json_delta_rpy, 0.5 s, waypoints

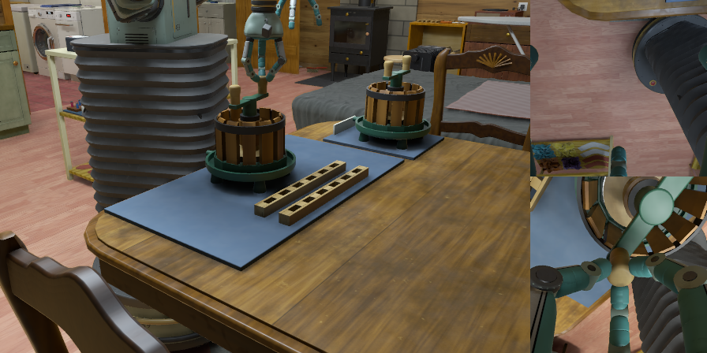R 406 -272 958, -2 -1 -100, -97 23 2, 18, tips 0 -16 145, 16 9 145, -14 9 145. L 414 197 1044, 0 0 -100, 0 -100 0, 142, tips 0 82 147, 71 -41 147, -71 -41 147. Base. Camera 664 -1478 1186, -19 91 -37, 98 20 -1

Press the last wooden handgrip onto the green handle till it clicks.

{"right": {"position": {"x": -0.1, "y": -0.1, "z": 2.7}, "rotation": {"roll": 0.0, "pitch": -0.1, "yaw": 0.1}, "grip": 0.12, "thumb": {"thumb_x": 0.0, "thumb_y": -2.0, "thumb_z": 0.3}, "index": {"index_x": 1.6, "index_y": 0.5, "index_z": 0.3}, "middle": {"middle_x": -1.3, "middle_y": 0.5, "middle_z": 0.3}}, "left": {"position": {"x": -0.6, "y": -0.1, "z": 0.3}}, "base": {"forward": 0.1, "left": 0.0, "turn_left": 0.0}}
